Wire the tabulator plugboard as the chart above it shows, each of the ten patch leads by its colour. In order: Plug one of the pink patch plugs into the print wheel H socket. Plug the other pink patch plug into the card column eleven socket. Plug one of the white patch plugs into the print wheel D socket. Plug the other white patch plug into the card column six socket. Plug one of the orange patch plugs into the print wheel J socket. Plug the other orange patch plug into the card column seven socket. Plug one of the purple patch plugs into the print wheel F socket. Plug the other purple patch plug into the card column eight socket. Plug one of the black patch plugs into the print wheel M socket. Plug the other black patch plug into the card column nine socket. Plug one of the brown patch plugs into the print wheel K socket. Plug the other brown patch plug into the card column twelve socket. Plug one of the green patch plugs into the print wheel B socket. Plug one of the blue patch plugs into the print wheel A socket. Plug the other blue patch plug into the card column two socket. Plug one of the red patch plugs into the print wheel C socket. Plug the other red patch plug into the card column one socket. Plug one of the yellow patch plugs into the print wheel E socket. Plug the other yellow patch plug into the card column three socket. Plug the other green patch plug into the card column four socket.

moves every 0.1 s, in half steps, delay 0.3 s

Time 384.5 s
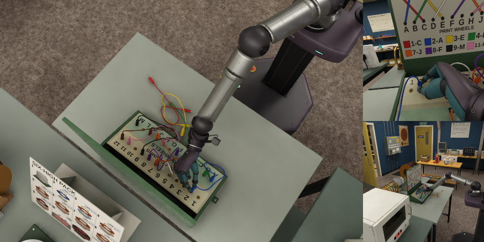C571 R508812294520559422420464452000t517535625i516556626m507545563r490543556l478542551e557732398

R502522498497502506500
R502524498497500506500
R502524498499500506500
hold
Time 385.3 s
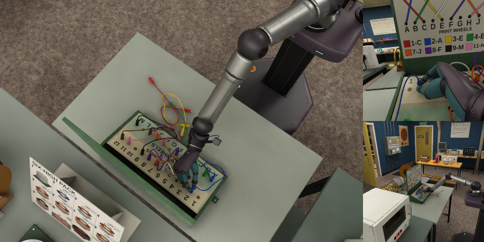C571 R507814294516557420422457454000t519535625i516555626m507545563r490543556l478542551e556735397

R504492499508498489500
R504490499508498489500
hold
Rt499518493i503483492m500500502r500499502l501500501
Rt499504497i501497497m500500504r500499503l501499503
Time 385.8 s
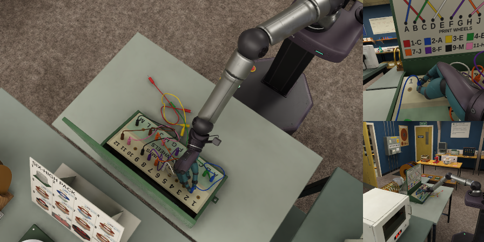C571 R507813294519559421421461453000t518535625i516555626m507545563r490543556l478542551e556733398

R504494499500500500500t498495499i499508499m500497508r500498508l501497506
R504494501t498494500i499509500m500499508r500498507l501498507
Rt499494500i499509500
Ri499504500m499501503r500499503
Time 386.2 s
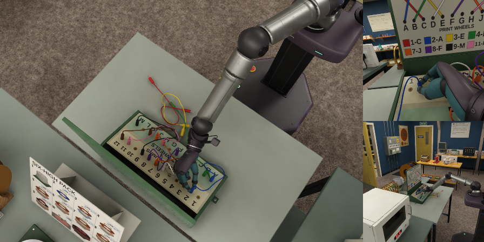C571 R508813294520560422420464452001t517534624i516557625m507545566r490542559l478541553e557732397

Rt500499500i500501500m499500502l500500501
Ri500499500
Rm500500501
hold
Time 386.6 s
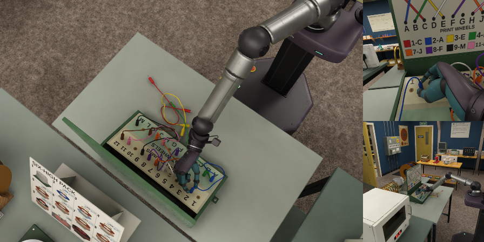C571 R508813294520560422420464452011t515528624i515566625m506544573r490540566l479539559e557732397

hold
R501490510
R499480524
R493464550500502500500
R490452575496508501500
R488452601489526505500
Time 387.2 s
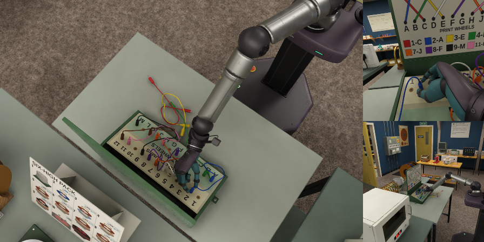C571 R508812295520560422420464452011t515528624i515565625m506544574r490540566l479539559e556730398

R488458619481546508500
R483470629480562515500
R478482632485572522500
R474490630500574532500
